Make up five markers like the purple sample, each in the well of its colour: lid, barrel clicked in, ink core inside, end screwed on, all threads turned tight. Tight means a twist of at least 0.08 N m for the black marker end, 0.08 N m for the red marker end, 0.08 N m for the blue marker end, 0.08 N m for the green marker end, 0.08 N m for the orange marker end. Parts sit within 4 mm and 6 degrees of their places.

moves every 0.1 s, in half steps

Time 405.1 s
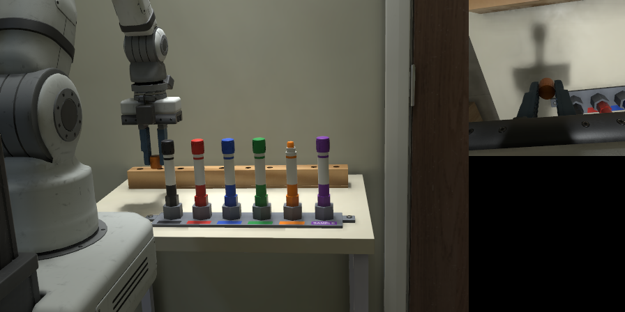C513 R459568527500600501599500489021e445439469

R585440456498414499500
R589446454498414499500
R592452453498414499500
R595456452500414500500
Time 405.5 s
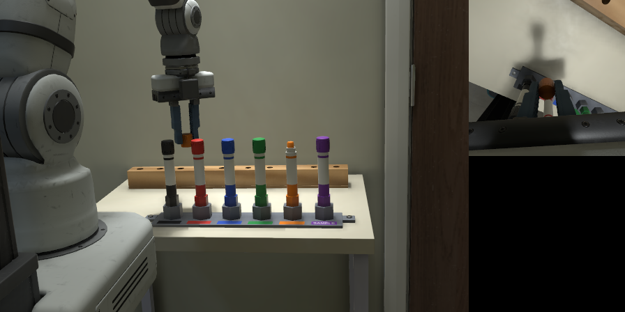C513 R476557518500600500588500547021e449435457

R597460452500414500500
R597464452499414497500
R598470450499414497500
R598474450498414499500
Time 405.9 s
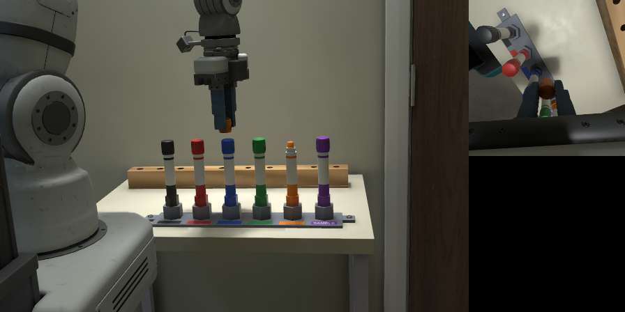C513 R495550508500600500547500588021e453433450

R600480451500414500500
R597488452500414500500
R587498457500418500500
R571508464498424499500
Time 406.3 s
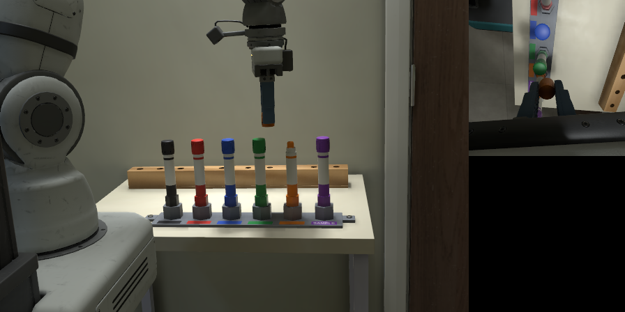C513 R514547499499600500491500600021e460434448

R551514475499438497500
R527518486501456498500
R510514495500474500500
R503508499500488500500
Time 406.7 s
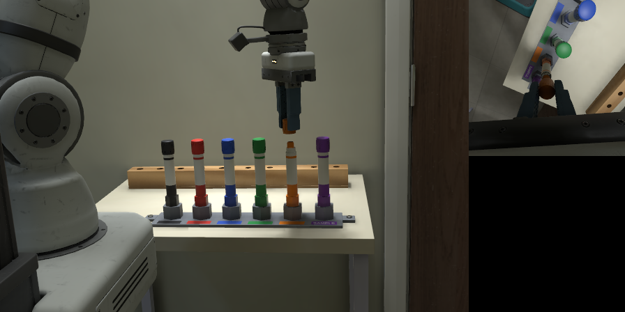C513 R521550495500600500459500591021e464436449

hold
hold
hold
R500508500
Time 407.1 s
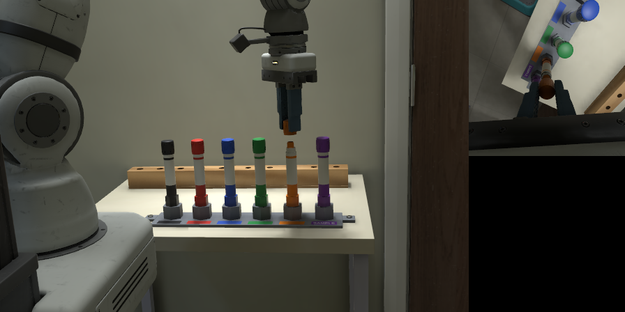C513 R522550495500600500457500590021e464436449

R501518498
R501522498
R501518498
R500516500
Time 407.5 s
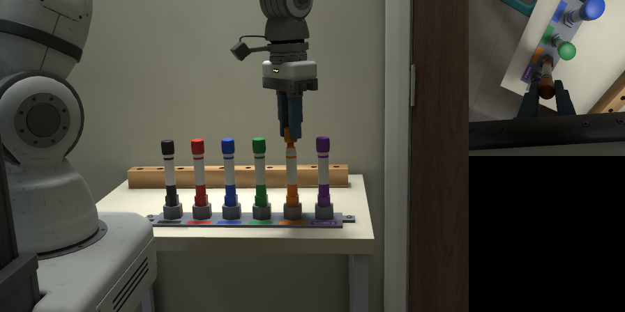C513 R522554495500600500458500591021e466437450

R500516500
R500514500
R500510500500504500500
R498506499500528500500
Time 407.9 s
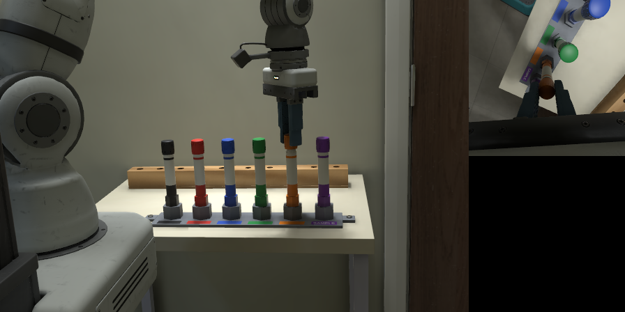C513 R522556495500600500458500591021e467438452

R500504500498556499500
R501504498497590501500
R501504498499614502500
R499504497500628500500
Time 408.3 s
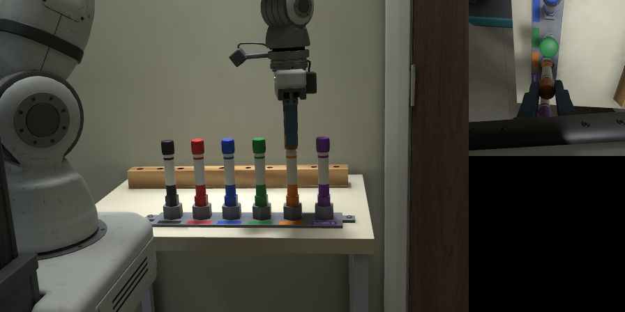C513 R522557495500600500512500599021e468438452

R498504499500632500500
R498504499500632500500
R498504499499630502500
R498504499499630502500
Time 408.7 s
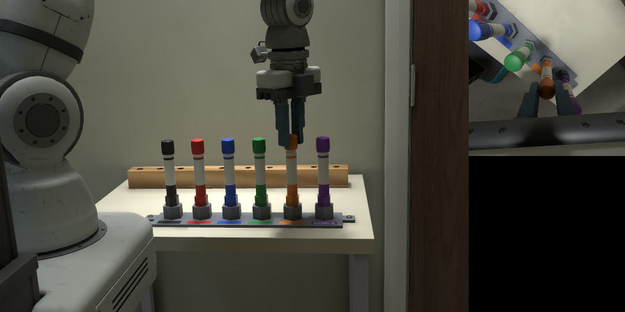C513 R522557495500600500585500553021e467438451

R498504499499632502500
R497504501500632500500
R497504501500630500500
R497504501500630500500
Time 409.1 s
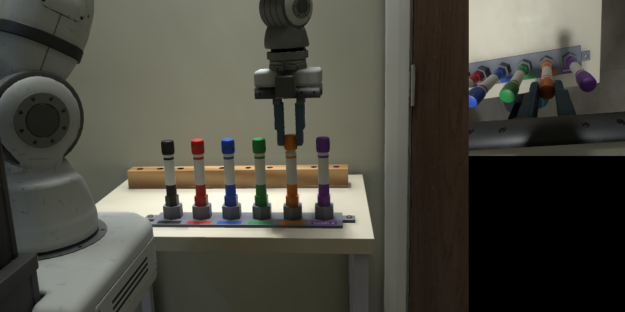C513 R522557495501600501594500467021e467438451

R500504500502632501500
R500504500502632501500
R499504502502632501500
R499504502500630500500
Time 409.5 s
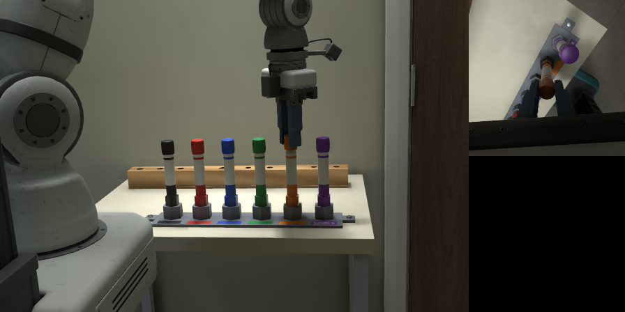C513 R522557495501600501533500406021e467438451

R499504502500630500500
R499504502500632500500
R502504501500632500500
R502504501500630500500
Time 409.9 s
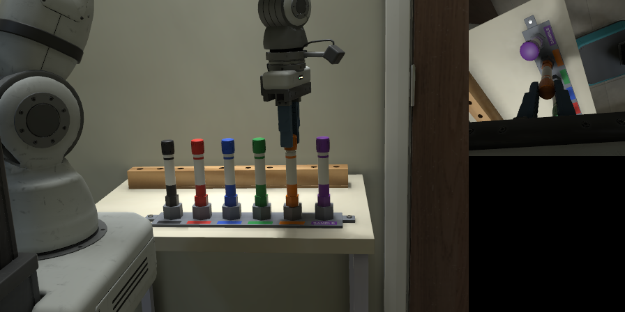C513 R521557495501600500457500410021e467438452

R502504501501630498500
R500504500501632498500
R500504500501632498500
R502502501500630500500
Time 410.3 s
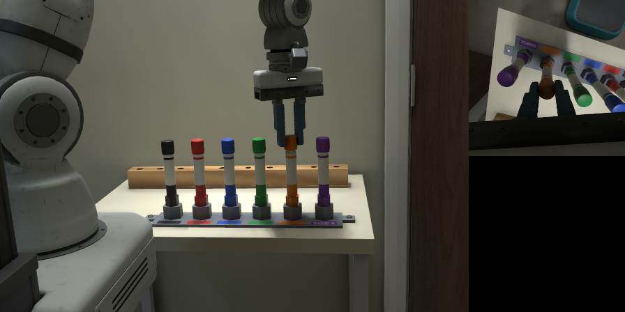C513 R522557495501600500403501477021e467438452

R502502501500626500500
R500502500500604500500
R500502500501576498500
R500502500501540498500
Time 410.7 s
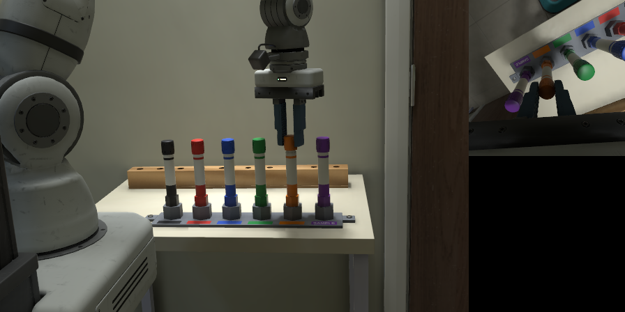C513 R522557495500600499417501556021e468438452

R500502500500516500500
hold
hold
R500502500500500500511
hold
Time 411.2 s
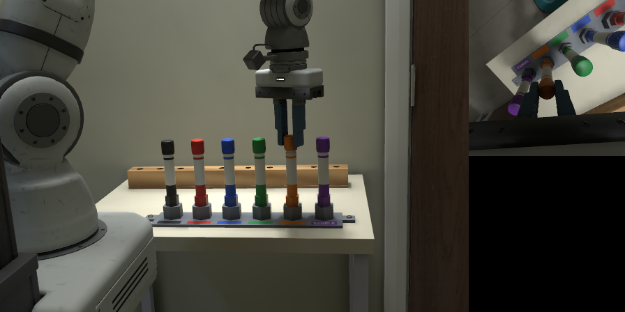C513 R522557495500600499421501562021e468438452

hold
hold
R500500500500496500500
R500500500500472500500
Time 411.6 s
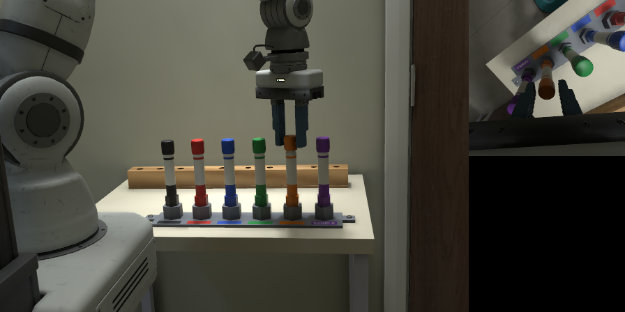C513 R522557495500600499421501561032e468438452

R500500500500444500500
R500500500500410500500
R500500500502386501500
R498500499502374501500
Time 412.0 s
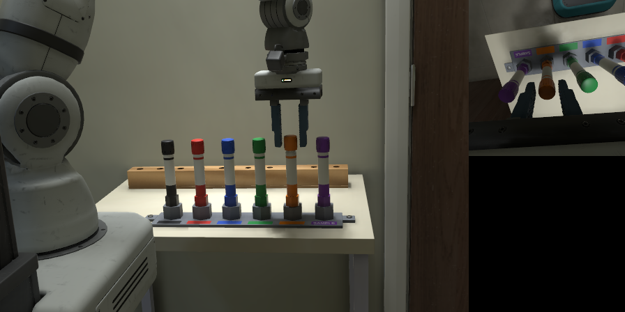C513 R522557495500600500401501510032e468438452

R498500499500372500500
R498498499500372500500
R499498502500370500500
R500500500500370500500
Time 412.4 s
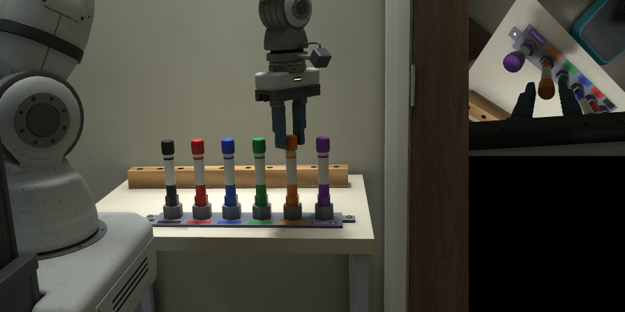C513 R521557495501600500429500429032e467438452

R500500500500370500500
R500500500499372502500
R501500498499372502500
R501500498500372500500
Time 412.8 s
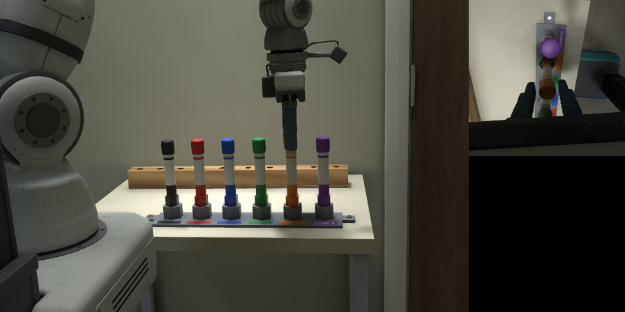C513 R522557495500600500510500401032e468438452

R499500497500370500500
R500498500500370500500
R500500500500370500500
R500500500500372500500
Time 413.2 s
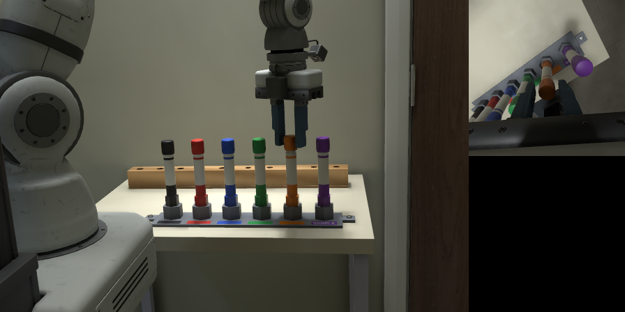C513 R522557495501600500584500446032e467438452

R501500498499372502500
R502500501499370502500
R502500501500370500500
R500500500500370500500
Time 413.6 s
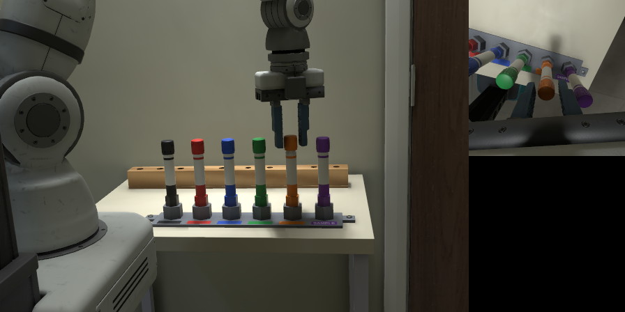C513 R522557495500600500595500531032e468438452

R498498499500372500500
R500500500500372500500
R500500500500370500500
R500500500500370500500
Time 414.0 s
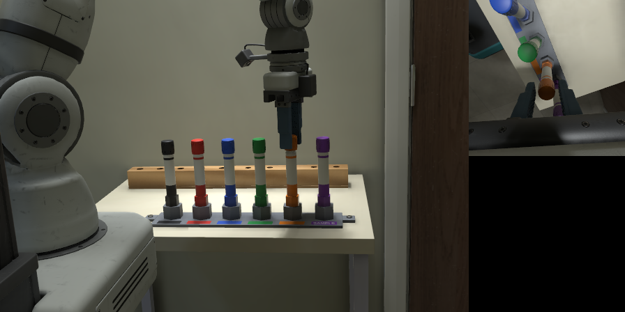C513 R522557495501600500535500594032e468438452

R500500500500376500500
R502500501500398500500
R500500500500426500483
R500500500500460500500
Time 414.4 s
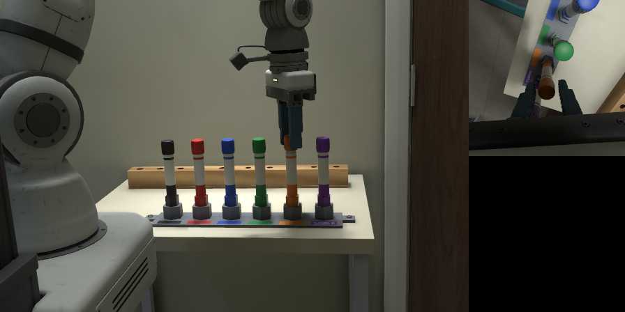C513 R522557495501600500465501594032e468438452

hold
hold
R500498500500506500500
R500498500500528500500
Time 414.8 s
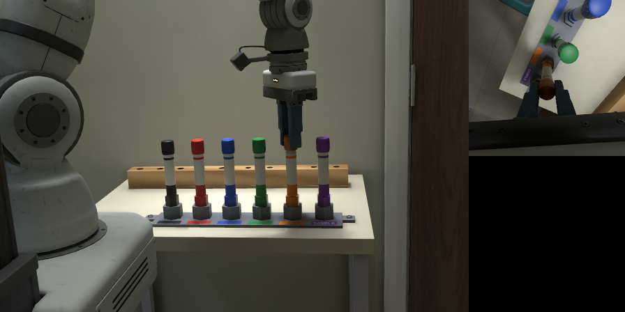C513 R522557495501600500460501592021e468438452

R500500500500556500493
R500500500500590500504
R500500500500614500500
R500500500500626500500
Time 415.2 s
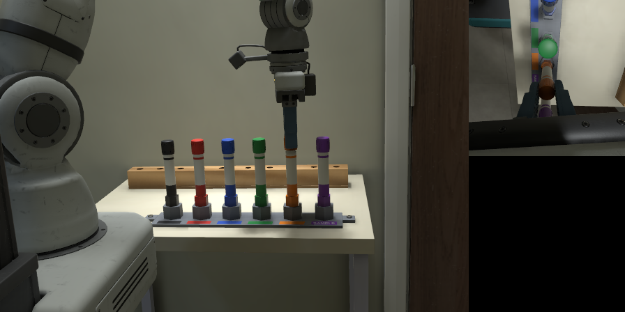C513 R522557495501600500514500599021e468438452

R501500498500630500500
R498500499500630500500
R498500499500630500500
R498500499500630500500
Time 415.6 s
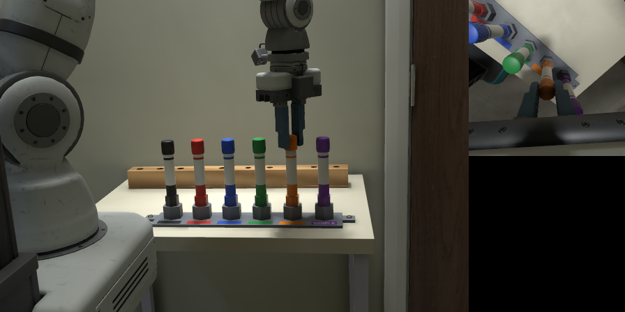C513 R522558495500600500586500551021e468438452

R500500500500630500500
R500500500500630500500
R500500500500630500500
R500500500500630500500
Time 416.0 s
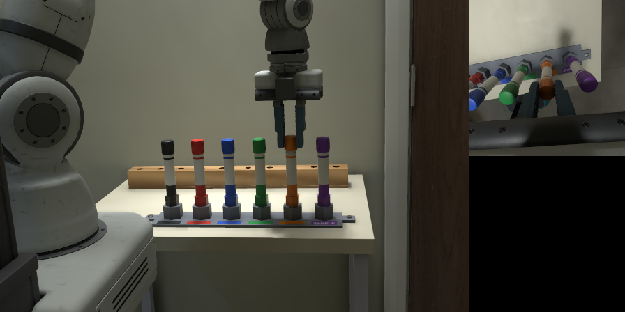C513 R522558495500600500597500475021e468438452

R499500502500630500500
R499500502500630500500
R499500502500630500500
R500500500500630500500
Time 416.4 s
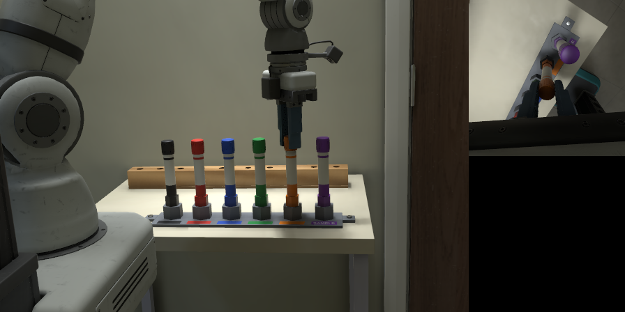C513 R521558495500600500531500405021e468438452

R500500500500630500500
R500500500500630500500
R500500500500628500500
R500500500500628500500
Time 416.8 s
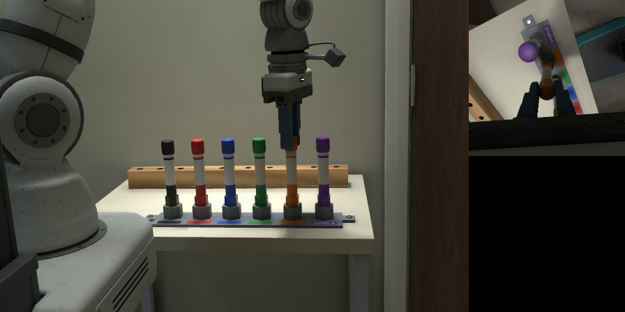C513 R522558495500600500445500416021e468438452

R500500500498630499500
R500500500498630499500
R500500500500630500500
R500500500500630500500
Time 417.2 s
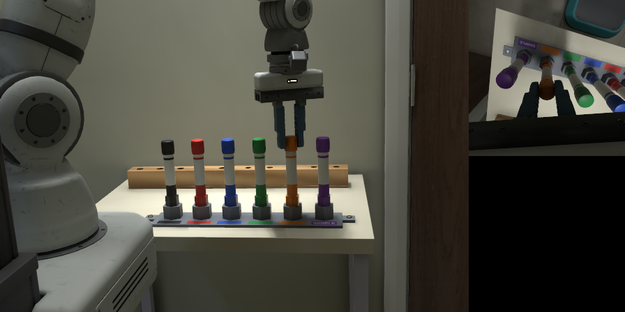C513 R522558495500600500402500479021e468438452

R500500500500626500500
R500500500500602500500
R500500500500574500500
R500500500500540500500
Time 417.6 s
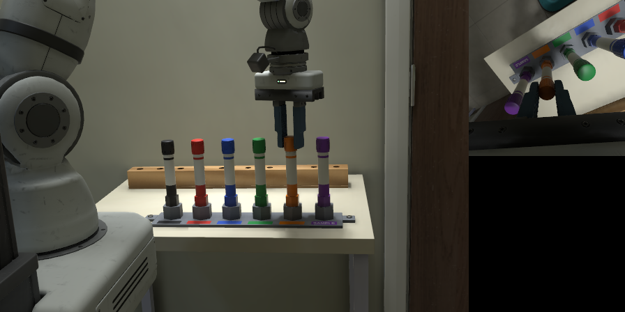C513 R522558495501600500419500558021e468438452

hold
hold
hold
R500500500500500500510
hold
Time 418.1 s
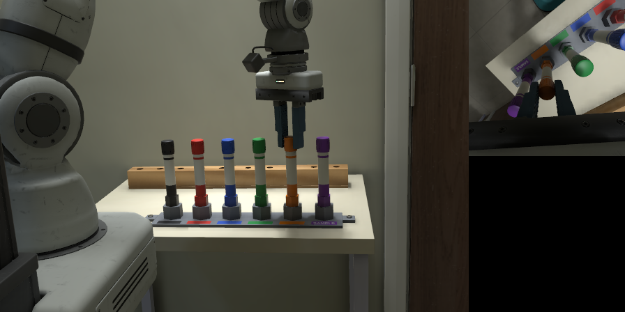C513 R522558495501600500423501564021e468438452

hold
hold
hold
hold
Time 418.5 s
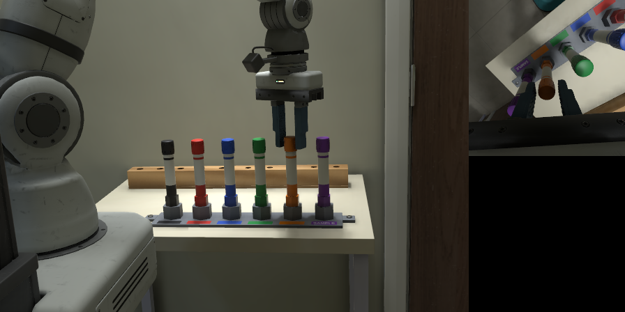C513 R522558495501600500423501564031e468438452

R500498500500486500500
R500498500500460500500
R500498500500426500500
R500500500500398500500
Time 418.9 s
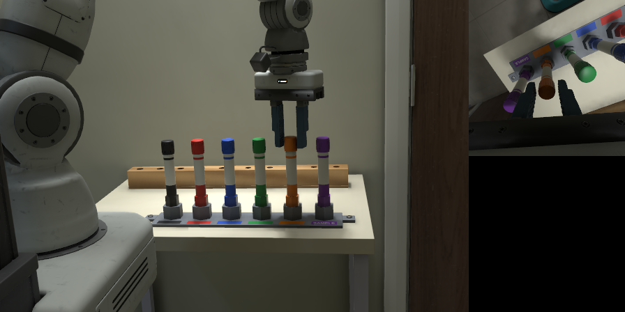C513 R522558495501600500409501542031e468438452

R500500500500380500500
R498500499500374500500
R498500499500372500500
R498500499500372500500
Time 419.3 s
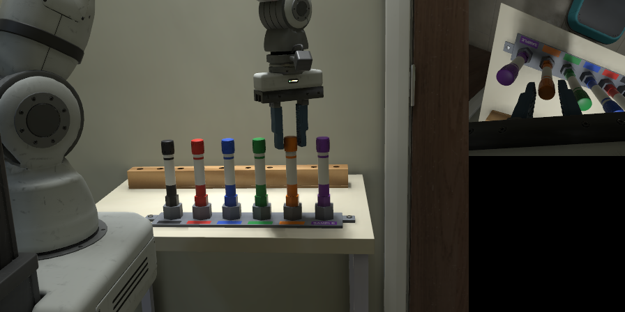C513 R521558495501600500408501460031e468438452

R500500500499372502500
R500500500499372502500
R500500500500372500500
R500500500500374500500
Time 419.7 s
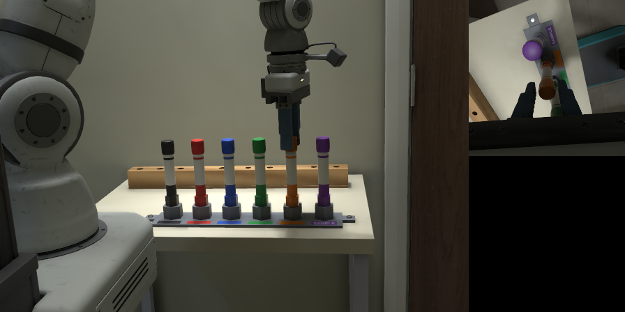C513 R521558495501600500473500404031e468438452

R500498500500374500500
R500498500500372500500
R501500498500372500500
R501500498499372502500
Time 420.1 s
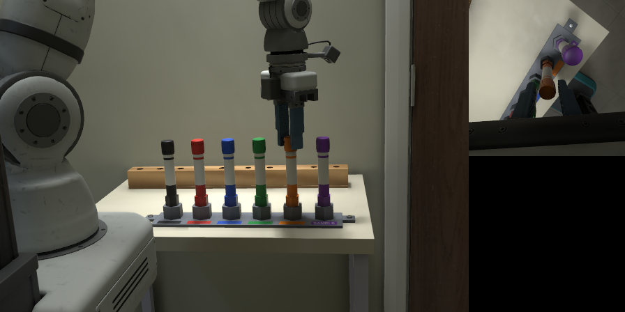C513 R521558495501600500557500418031e468438452

R501500498499372502500
R500500500500372500500
R498500499500372500500
R500500500500372500500
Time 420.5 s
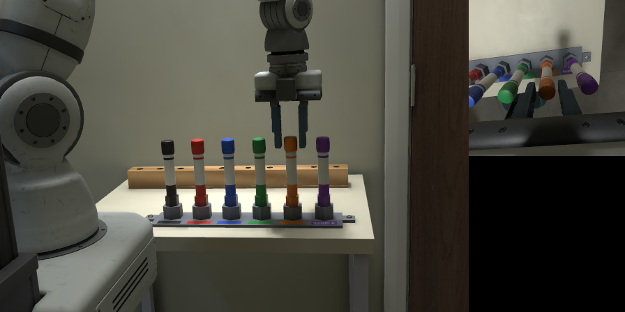C513 R521558495500600500600500492031e468438452

R502500501500374500500
R502500501500374500500
R500498500500372500500
R500500500500372500500
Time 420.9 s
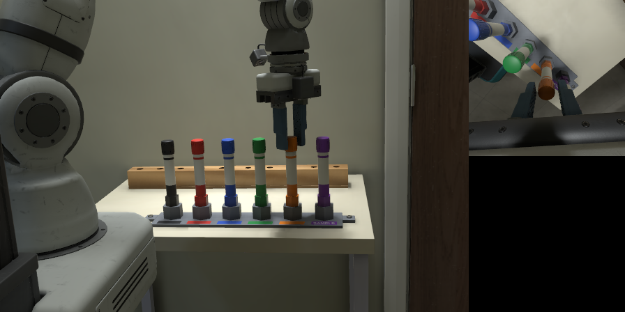C513 R522558495500600500570500571031e468438452

R500500500500372500500
R500500500500372500500
R500498500500386500500
R500500500500414500500
